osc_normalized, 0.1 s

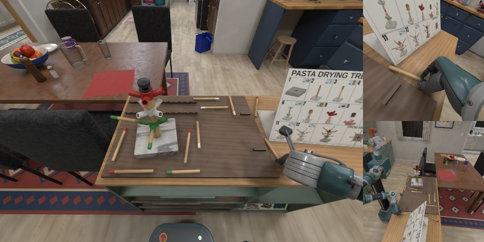R 359 -396 15, 34 6 -94, 17 -99 0, 0, tips 16 35 124, 16 56 126, 7 44 66, -10 41 58, -22 40 53. Base. Head 0 50. Camera 128 -5 534, 64 0 -77, 0 -100 0

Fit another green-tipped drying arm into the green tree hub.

[-0.032, -0.034, 0.003, 0.001, 0.000, 0.042, 1.00, 0.000, 0.000, 0.000, 0.000, 0.000, 0.000, 0.000, 0.000, 0.000, 0.000, 0.000, 0.000, 0.000, 0.000, 0.000, 0.000, 0.000, 0.000, 0.000, 0.000]
